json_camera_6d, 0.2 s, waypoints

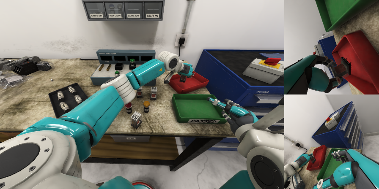R 196 17 241, -32 -54 78, 89 11 44, 63, tips 10 -8 81, 14 69 82, 3 70 83, -8 70 80, -19 69 68. L 204 -95 459, 28 -3 96, -93 -26 27, 22, tips 10 -16 82, 15 -48 83, 4 -48 83, -7 -28 37, -14 -27 34. Camera 1225, 0 -72 -69
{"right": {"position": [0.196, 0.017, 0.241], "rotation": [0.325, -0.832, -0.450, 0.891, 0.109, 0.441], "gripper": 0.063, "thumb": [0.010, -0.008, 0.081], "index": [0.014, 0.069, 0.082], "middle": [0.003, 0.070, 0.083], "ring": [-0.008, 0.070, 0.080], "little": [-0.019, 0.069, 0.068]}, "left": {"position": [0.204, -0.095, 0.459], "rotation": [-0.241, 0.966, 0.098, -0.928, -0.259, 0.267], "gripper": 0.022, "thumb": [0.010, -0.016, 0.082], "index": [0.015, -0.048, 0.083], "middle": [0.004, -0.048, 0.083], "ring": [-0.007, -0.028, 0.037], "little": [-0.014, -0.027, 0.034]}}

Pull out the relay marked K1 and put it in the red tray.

{"right": {"position": [0.196, 0.017, 0.241], "rotation": [0.325, -0.831, -0.451, 0.891, 0.109, 0.441], "gripper": 0.063, "thumb": [0.010, -0.008, 0.081], "index": [0.014, 0.069, 0.082], "middle": [0.003, 0.070, 0.083], "ring": [-0.008, 0.070, 0.080], "little": [-0.019, 0.069, 0.068]}, "left": {"position": [0.204, -0.093, 0.461], "rotation": [-0.244, 0.965, 0.102, -0.927, -0.262, 0.269], "gripper": 0.007, "thumb": [0.012, -0.036, 0.075], "index": [0.015, -0.037, 0.080], "middle": [0.003, -0.037, 0.078], "ring": [-0.007, -0.028, 0.037], "little": [-0.014, -0.027, 0.034]}}
